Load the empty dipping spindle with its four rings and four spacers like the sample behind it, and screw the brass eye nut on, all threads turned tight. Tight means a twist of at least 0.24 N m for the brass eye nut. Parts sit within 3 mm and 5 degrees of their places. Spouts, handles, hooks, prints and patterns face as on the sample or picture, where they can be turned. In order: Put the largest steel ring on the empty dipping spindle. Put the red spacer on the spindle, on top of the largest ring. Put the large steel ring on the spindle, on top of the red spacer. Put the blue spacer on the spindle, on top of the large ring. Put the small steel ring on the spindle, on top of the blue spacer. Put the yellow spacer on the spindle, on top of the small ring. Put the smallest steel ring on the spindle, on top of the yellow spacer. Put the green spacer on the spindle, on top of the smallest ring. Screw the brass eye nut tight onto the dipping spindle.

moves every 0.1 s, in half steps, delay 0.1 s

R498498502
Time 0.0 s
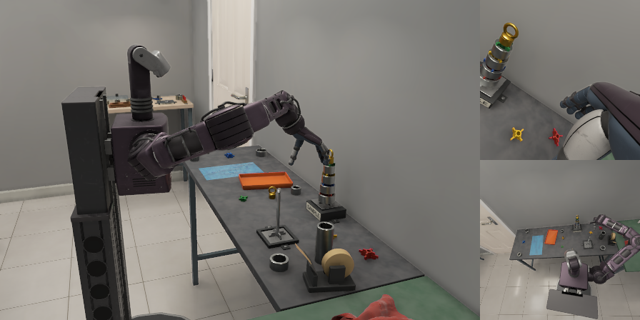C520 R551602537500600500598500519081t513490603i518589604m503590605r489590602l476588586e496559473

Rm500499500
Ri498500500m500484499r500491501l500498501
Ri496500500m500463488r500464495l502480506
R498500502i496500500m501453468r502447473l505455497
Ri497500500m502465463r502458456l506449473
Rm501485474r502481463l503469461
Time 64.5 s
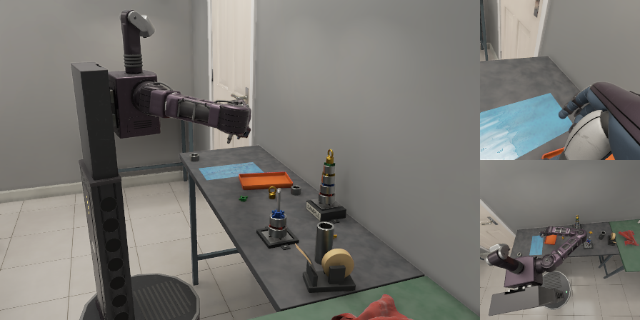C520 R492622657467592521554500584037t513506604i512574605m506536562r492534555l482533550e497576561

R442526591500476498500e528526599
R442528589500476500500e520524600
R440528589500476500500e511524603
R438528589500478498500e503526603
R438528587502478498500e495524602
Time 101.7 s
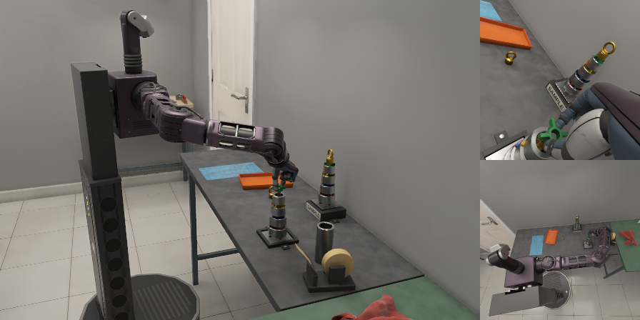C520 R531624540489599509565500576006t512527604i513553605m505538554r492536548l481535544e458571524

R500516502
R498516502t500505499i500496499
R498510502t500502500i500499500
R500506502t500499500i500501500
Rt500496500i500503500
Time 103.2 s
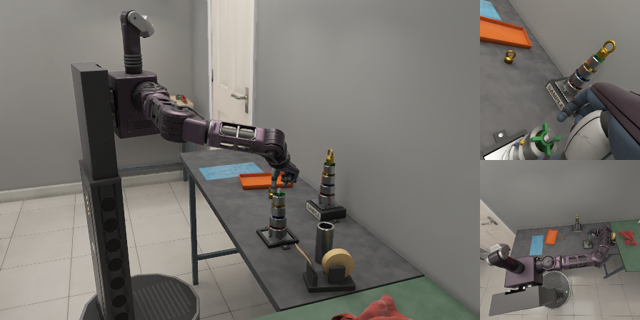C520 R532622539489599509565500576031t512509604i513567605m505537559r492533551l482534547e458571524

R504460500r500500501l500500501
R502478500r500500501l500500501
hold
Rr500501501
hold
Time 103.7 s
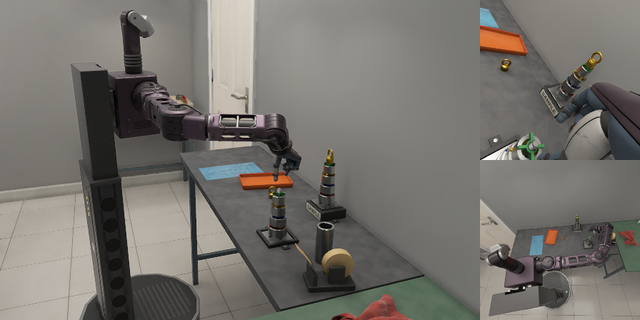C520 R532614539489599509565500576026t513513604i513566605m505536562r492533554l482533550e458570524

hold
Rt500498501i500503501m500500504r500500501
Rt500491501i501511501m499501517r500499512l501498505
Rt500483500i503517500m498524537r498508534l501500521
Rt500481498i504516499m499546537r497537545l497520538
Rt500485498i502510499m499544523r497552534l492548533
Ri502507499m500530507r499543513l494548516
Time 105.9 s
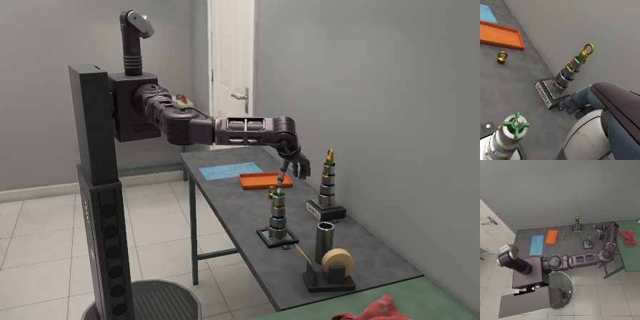C520 R537614530489599509563500578081t512489603i518588605m503590605r490590602l476588586e464570514

hold
R498502524t500515501i500489500m500489500r500489500l501492504
R496508548498500498500t500516501i500488500m500488500r500488500l501491504
R494514574t500514501i500489500m500488500r500488500l501491504
R492520592498500498500t500512500i500489500m500488500r500488500l500493503
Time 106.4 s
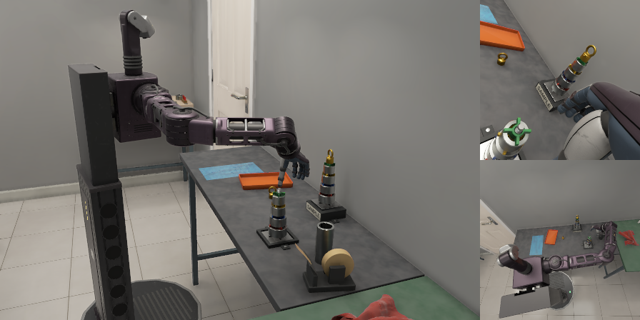C520 R537615535490599508563500578066t512501605i517578605m503581605r490581602l477581589e463570513

R494524600496500496500t500506500i500494500m500488500r500488500l500490502
R493526602496498496500t500505500i500495500m500495500r500495500l500493501
R493528602t500504500i500496500m500495500r500496500l500496500
R493530602498500498500t500504500i500497500m500500499l500497500
R492530600498500496500t500502500i500497500m500497500
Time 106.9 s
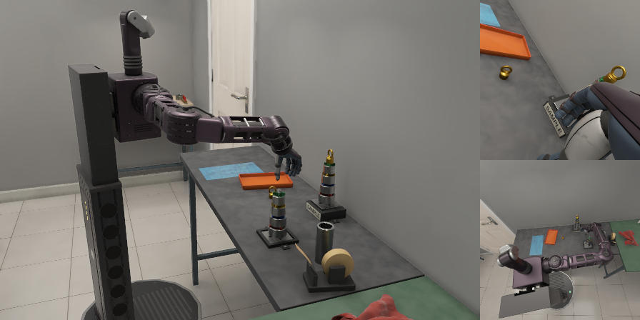C520 R535621560492600506562500578044t512511605i517568605m503568605r490568602l477570592e465570514

R491532602498500496500t500504500i500497500m500498500l500498500
R492534600498500496500t500499500i501500500m500501500
R494536598498498496500t500499500i501500500m500499500
R494538598498498496500
R492540598498500496500m500499500
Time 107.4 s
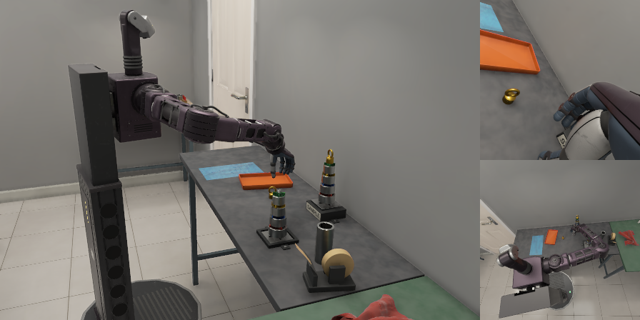C520 R534631586496600503562500579039t512514605i518565605m504566605r490566602l477567592e476571521

R492540596498500498500i499500500e560510553
R492542594496500498500
R495546582496500496500
R494552566498500496500
R495552538
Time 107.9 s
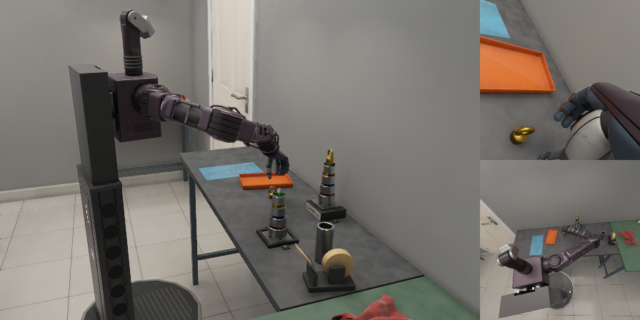C520 R532642611498600500561501579039t512513605i517565605m504565605r490566602l477567592e491575536

R497546516500500498500
R498528504
hold
hold
hold
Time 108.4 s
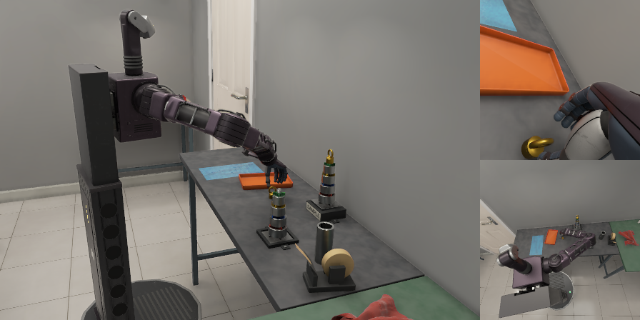C520 R532652616500600500561500579039t512513605i517565605m504565605r490566602l477567592e495579541

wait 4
R498518500
R498536500
R498548500
R498548502t500506500i500494500m500494500r500494500l500496500
R498538502t500503500i500498500m500499500l500495500
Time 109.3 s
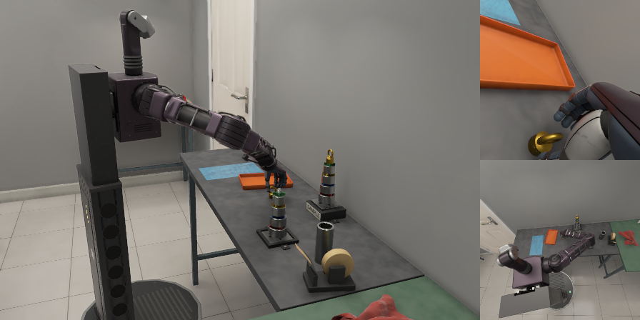C520 R532658616500600500561500579039t512513605i517565605m504565605r490566602l477567592e495582543

R498522500t501511498i500495499m500498499r500494500l500494500
R498512502t500505500i500495500m500495500r500495500
R498506502m500496500r500495500l500496500
Rt500502501i500496501m500496501l500495500
R498500500t500503500i500496500m500496500
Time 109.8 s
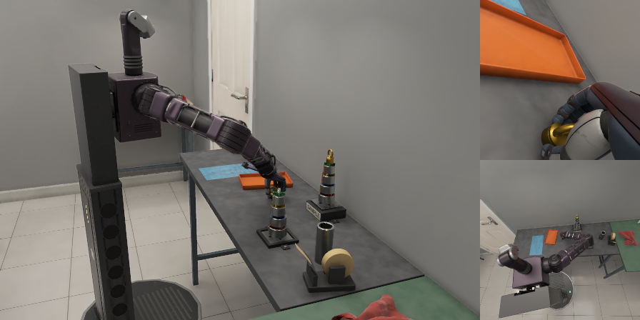C520 R532665616500600500561500579024t513522604i517558605m504559605r490557602l477560592e496586545

Ri500498499m500499500
Rt501511497i500494498m500498499r500497500l500497500
R498496500t502519493i500490497m500497498
R498474502t502521492i500489497m500495498
R498446498i500488497m500492498r500498500l500498500
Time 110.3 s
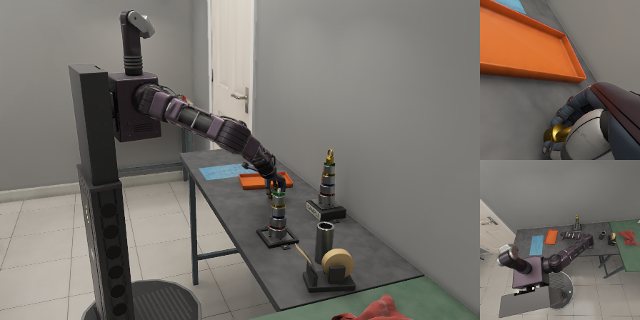C520 R532665616500600500561500579017t513526604i518555605m503557605r490553602l477554592e495586544

R498424478i499487496m500491497
R498416452t501518493i499486495
R496420429500498500500i499487496
R495426415t501516494i499489496m501492497
R496434409500496500500t501514495i499490497m501493497
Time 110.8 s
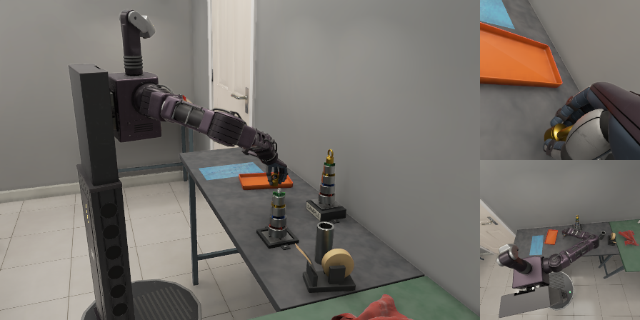C520 R532646606500600500561500579016t513527603i518554605m503557605r490551602l477552592e489576533

R498438407t500512497i499491498m501494498
R498440405t500511497i500492498
R498442405498498500500t500511497i500493498
R498446403498496500500t501509497i500495498m500497499
R498450402t501507498i500496499
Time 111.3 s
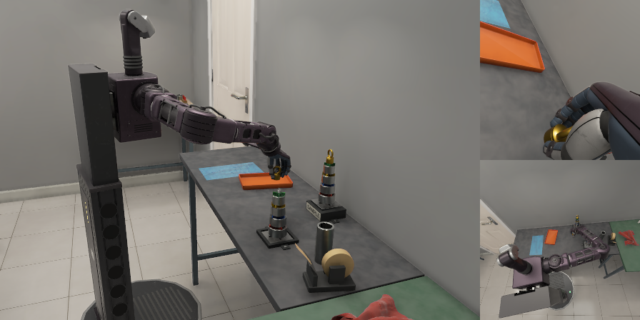C520 R531630581500600500559500581017t512526604i518554605m504557605r490551602l477552592e471570518

R496454399500496500500t501506498i500497499m500496499
R497456397t501509498i499495499
R498462402t501511497i499494498m500495498
R500474406498498502500t501512496i499493498
R499494422498496502500i500492498m501494498r500498500l500499500
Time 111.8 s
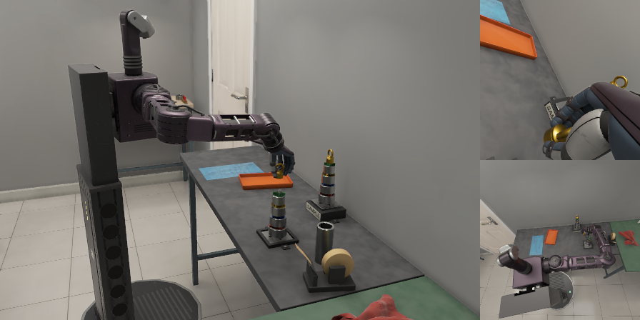C520 R531618553501600501557499582017t513526604i517554605m503557605r490551602l477552592e457569511

R499512446t501512497i500493498
R498514472
hold
hold
Rt501509498i499495499m500496499
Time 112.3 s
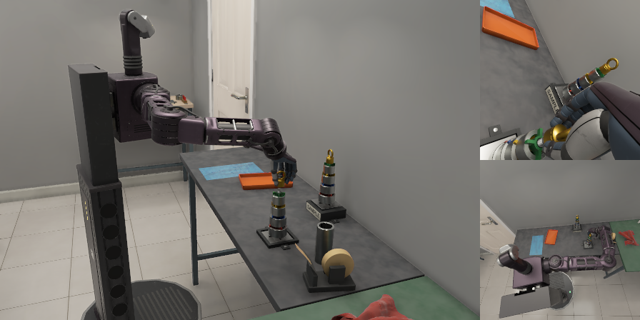C520 R531619540500600500556500583017t513526604i518553605m504557605r490549602l477551592e455569510

Rt500507498i499496499
Rt500505498i500497499m500497499
Rt500503499i500497499
R502500504t500502499i500498499m500498499
Rt501506499i500497500m500496499
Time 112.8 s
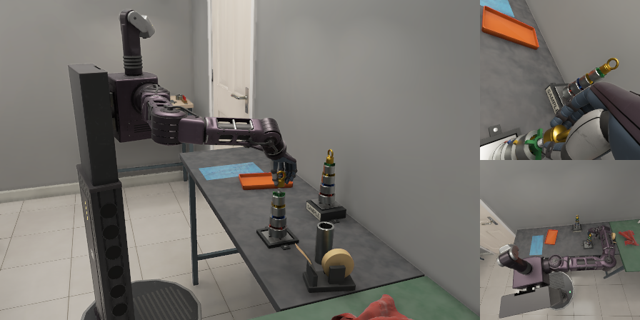C520 R531619540500600500556500583018t513525604i518554605m504557605r490549602l477551592e455569510

Rt501511497i500495499m500495498
Rt502515496i499493498m500494498
Rt501512496i499494498m500495498
Rt501508498i500496499m500497499
Rt500506499i500497499
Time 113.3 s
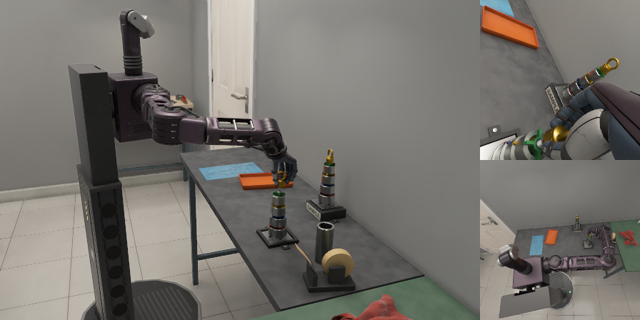C520 R531619541500600500556500583017t513526604i517553605m503556605r490549602l477551592e455569510

Rt500505499m501496499
hold
Rt500505499i500498500m500497499
Rt500504499i500499500m500498499
Rt500503499
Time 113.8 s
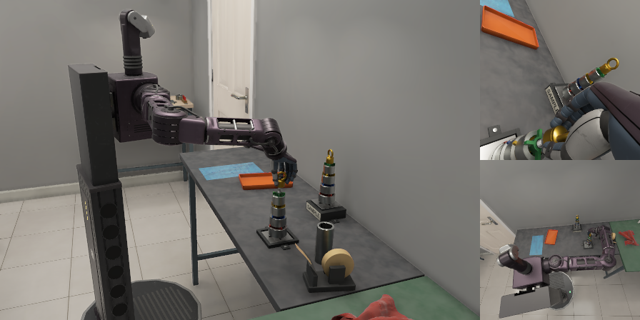C520 R531619541500600500556500583018t513524605i518553605m504556605r490549602l477551592e455569510

Rt500502499
Ri500499500m500499500
Rt500504499m500498499
Rt500509498i500497499m500497499
Rt501511497i500495498m500496498
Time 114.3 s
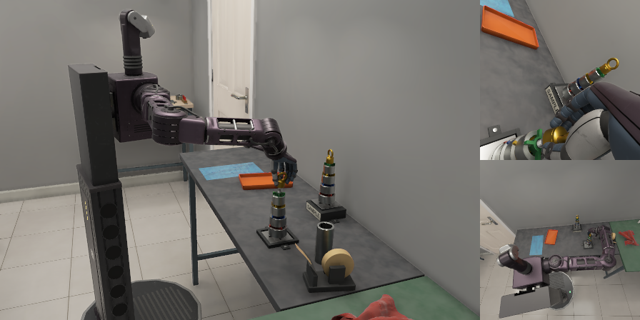C520 R531619541500600500556500583019t513524604i518554606m503557605r490549602l477551592e455569510

Rm500495499
Rt500509498
Rt500510497i499495498
Ri499495499m500495498
Rt500509498i499496499
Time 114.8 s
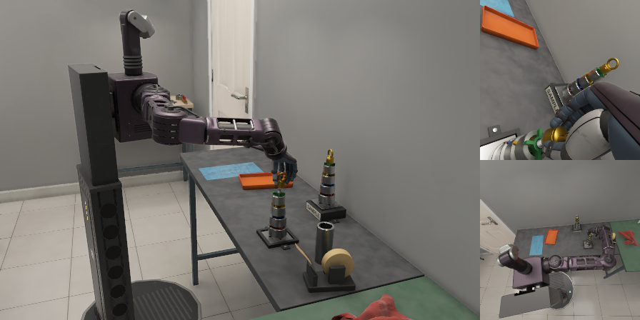C520 R531619541500600500556500583017t513525604i518553605m503556605r490549602l477551592e455569510

Rt500508498
Rt500507499i500497499m501497499
R498498502500500498500t500506499
R496500504495504492500t500505499i500498500
R491502507489510485500t499504499i500499500m500498499
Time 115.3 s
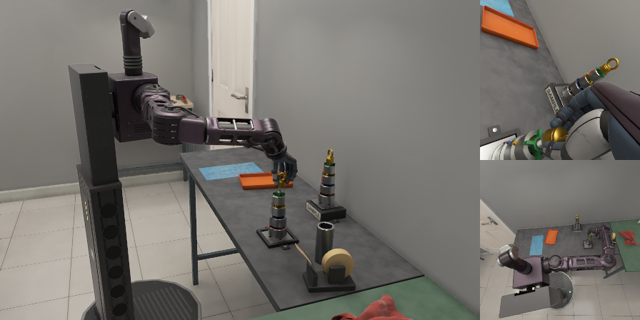C520 R531619541500600500556500583017t513525605i517553605m503557605r490549602l477551592e455569510

R491506507489510485500t499503499
R494512505493506489500t500502499i500500499
R498516504m500498500
R500518504500500498500m500497499
R498512504t500506499i500498500
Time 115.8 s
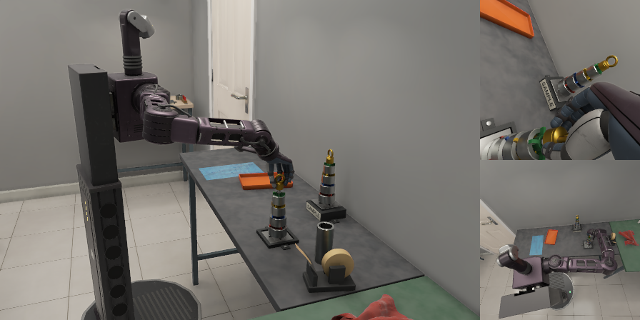C520 R530622541510599493561500580019t513524604i518554605m503557605r490549602l477551592e450568509

Rt500512497i500495499m500495498
Rt501518494i500491498m500494498
hold
R500500502500502500500t501512496i499494498m501494498
R502500504500516500500t500509498i499496499m501496499r500499499
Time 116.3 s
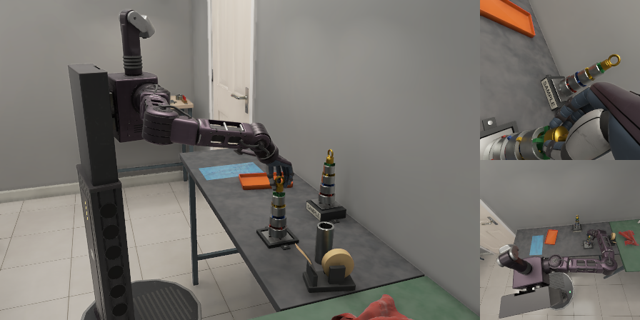C520 R530623541510599493561499580015t513526604i518552605m503556605r490550602l477551592e450568509

R502500504500534500500t500507498i499497499
R504500504498554500500t500506498m500497499r500499500
R503502506498568502500t500504499i500498500e498486500
R503502506500576502500
R506502504502582500500t501507499i500497499m500495499
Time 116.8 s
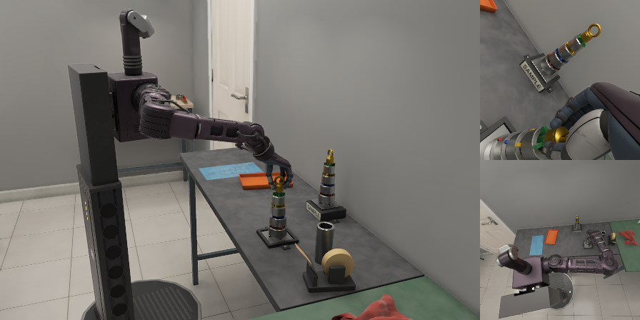C520 R530623542505599489588501547017t512525604i518552605m503557605r490550602l477551592e449564508

R506500504500584498500
R506500502498582498500t501506499i500498499m501497499
R506500502500570498500t501504499i500499500
R504500502500554500500t500503499m500498499r500500499
R502498502500532500500t500501500i500499500m500499500r500500499
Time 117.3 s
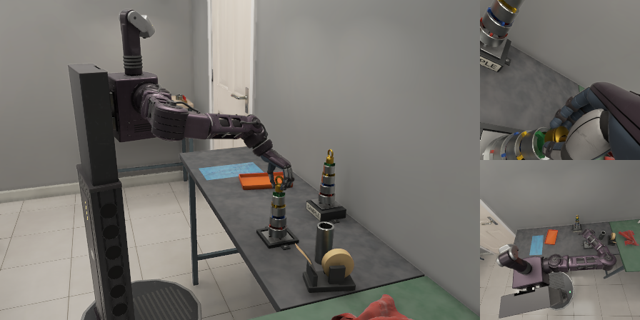C520 R531624542498599488598499480017t513525605i518552605m504557605r490549602l477551592e456566510

Rt500499500i500501500m499500500r500501500l500501500
R498498496512488505500t500498500i500503500m500503500r500503501l500503500
R497498492525468510500t500496500i500505500m500505500r500505501l500505500e463502487
R497494492523442516500t500490500i500510500m500508500r500513500l500511500e465500489
R500492496510418519500m500504500r500512499l500510500e490500497
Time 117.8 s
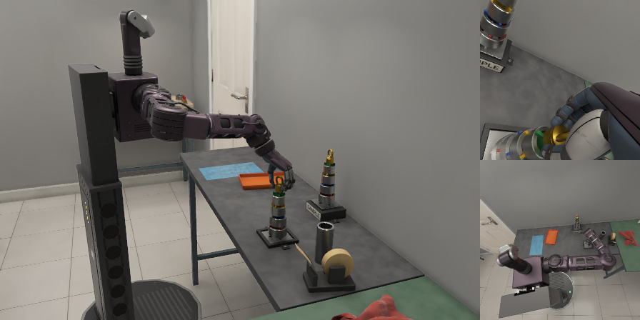C520 R531623541492600498599507487025t512521605i518556605m503561605r490554603l476555592e455566510

R502494502500408518500t500495500m500502500l500509500e514502505
R501498506495402518500
R501500506491400515500r500501500
R499500506489402513500t500507500i500497500m500496500r500497500l501498499
R498500506491402509500i500495500m500495500r500490500l501490499
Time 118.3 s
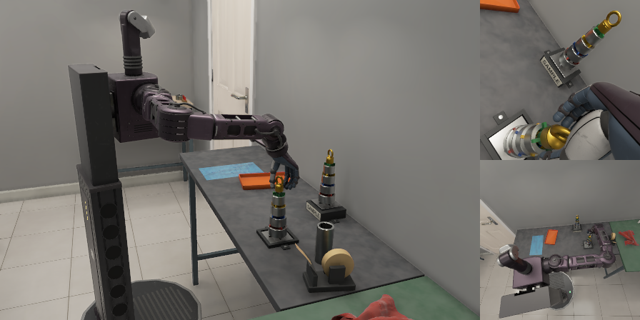C520 R531623541483597484572524565037t512514605i518563605m503564605r490564602l476566592e459567512

R496502504496402504500m500495500r500495500l500491500
R496504502498414500500t500506500i500495500m500495500r500495500l500495500
R496504502500428498500t500500499i500495500m500495500r500497500l500498500
R496502502500458500500t500502499i499500500m500499500r500496500l500498500
R498502502498484500500t501510497i499497499m500499499
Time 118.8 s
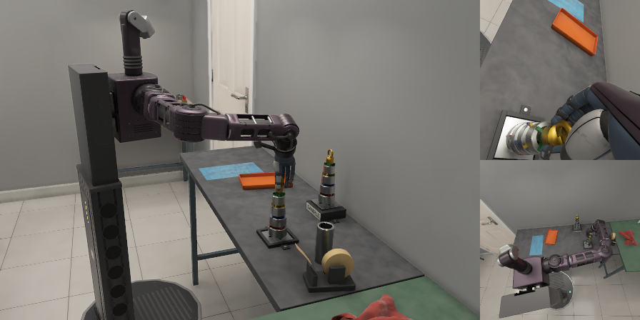C520 R531623541498596473507527596023t513520605i518556605m503556605r490555602l477557592e468568516

R500500502t501518495i500494498m500498498
R500498502500500500500t501518495i500493498m500497499
Rt501519494i500491498m500496499
Rt502520493i499490497m500495498
Rt502524491i499487496m501493498
R502498504500522500500t504532485i499483494m501491497
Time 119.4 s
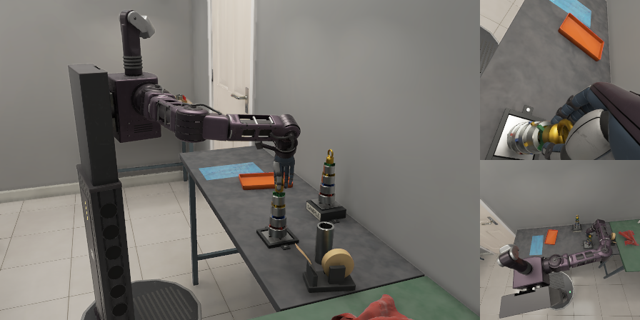C520 R531624540499596473504527596020t513524604i518556605m503556605r490554602l477555592e469569516

R501498506498550500500
R502498504498580500500t503533485i500482494m500490497r500498500l500498500
R504498504498604500500t503530486i500483494e469498483
R506500502498616500500t503527488i499485495m500491497
R504500502500618500500t503523491i498488496m501494498
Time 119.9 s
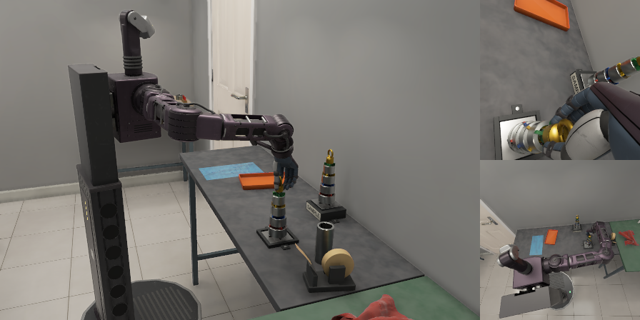C520 R531624540484596477553528580018t512525604i519555605m503556605r490552602l477554592e464568514

R504500500500620500500t502519494i499491498m501495499
R504500500500618500500t502516495i500492498e494500496
R504500500498618500500t501514495i500493498
R502500498500612500500t501513496i499494498m500496498
R502500498500590500500m500495498
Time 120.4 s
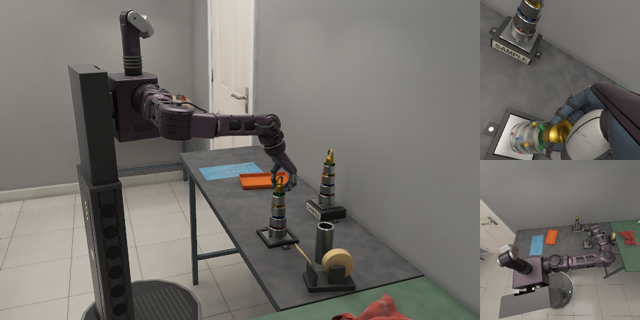C520 R531624541473596503596527491020t513524604i518555605m504557605r490552602l477553592e461567512

R500500500500560500500
R500498500500532500500t501506499i500497500m500498500
R500498502500512502500t500499500i501501500m500501500r500501500l500501500
Rt500498500i501503500m500503500r500503500l500503500
Rt500496500i500505500m500505500r500505500l500505500
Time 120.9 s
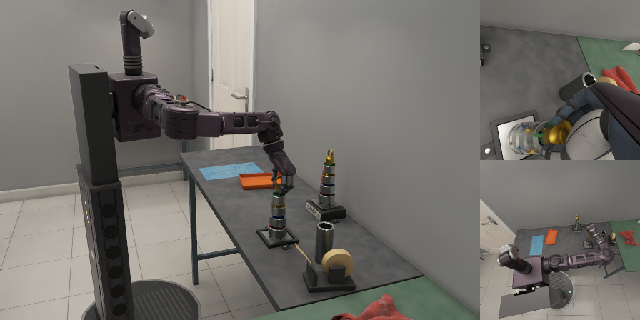C520 R532624541477596515580527447022t512522605i518556605m503557605r490552602l477553592e463567513

Rt500492499i500508500m500508500r500510500l500511500
Rt500493500i499505500m500505500r500510500l500510500
Rt500496500
hold
R500498502500486500500i500501500
